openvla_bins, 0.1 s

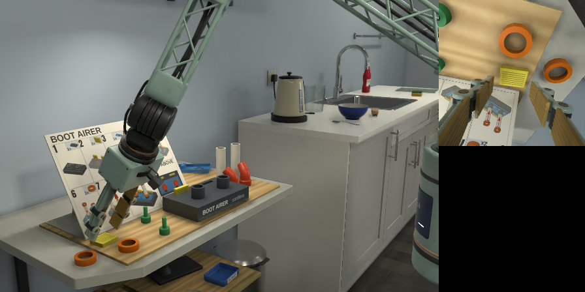R -289 200 1125, -42 78 46, -52 20 -83, 71. Base. Camera 518, 0 -97 -24

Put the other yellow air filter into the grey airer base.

127 131 129 128 128 128 102 128 128 128
